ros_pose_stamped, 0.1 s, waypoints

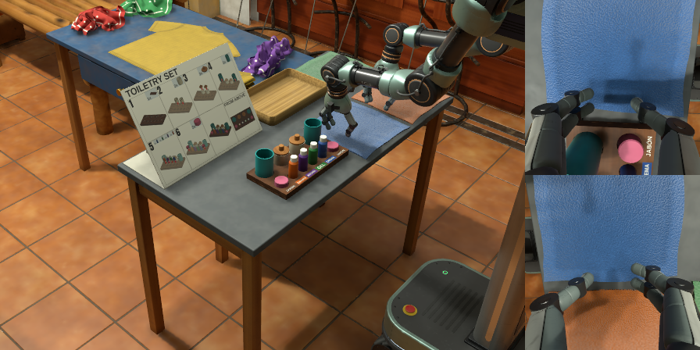R 507 -111 52, 4 22 -98, 100 -1 4, 52, tips 0 -35 145, 12 34 146, -12 34 146. L 510 98 47, 4 -24 -97, -100 1 -5, 51, tips 0 35 145, 12 -34 146, -12 -34 147. Base. Camera -434 1508 1117, 54 -60 -60, -74 -67 1
right_pose: {position: {x: 0.5066, y: -0.1108, z: 0.0525}, orientation: {x: -0.704, y: -0.702, z: -0.090, w: 0.064}}
right_gripper: {position: 0.0520}
right_thumb: {thumb_x: 0.0000, thumb_y: -0.0353, thumb_z: 0.1453}
right_index: {index_x: 0.0115, index_y: 0.0338, index_z: 0.1464}
right_middle: {middle_x: -0.0115, middle_y: 0.0338, middle_z: 0.1464}
left_pose: {position: {x: 0.5100, y: 0.0984, z: 0.0466}, orientation: {x: 0.698, y: -0.706, z: 0.101, w: 0.070}}
left_gripper: {position: 0.0513}
left_thumb: {thumb_x: 0.0000, thumb_y: 0.0346, thumb_z: 0.1454}
left_index: {index_x: 0.0115, index_y: -0.0339, index_z: 0.1465}
left_middle: {middle_x: -0.0115, middle_y: -0.0338, middle_z: 0.1465}
base: {forward: 0.0000, left: 0.0000, turn_left: 0.000}

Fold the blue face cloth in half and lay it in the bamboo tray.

right_pose: {position: {x: 0.5108, y: -0.1053, z: 0.0403}, orientation: {x: -0.703, y: -0.703, z: -0.091, w: 0.061}}
right_gripper: {position: 0.0517}
right_thumb: {thumb_x: 0.0000, thumb_y: -0.0353, thumb_z: 0.1454}
right_index: {index_x: 0.0115, index_y: 0.0336, index_z: 0.1464}
right_middle: {middle_x: -0.0115, middle_y: 0.0336, middle_z: 0.1464}
left_pose: {position: {x: 0.5117, y: 0.0991, z: 0.0385}, orientation: {x: 0.698, y: -0.706, z: 0.101, w: 0.069}}
left_gripper: {position: 0.0522}
left_thumb: {thumb_x: 0.0000, thumb_y: 0.0356, thumb_z: 0.1454}
left_index: {index_x: 0.0115, index_y: -0.0343, index_z: 0.1465}
left_middle: {middle_x: -0.0115, middle_y: -0.0342, middle_z: 0.1466}
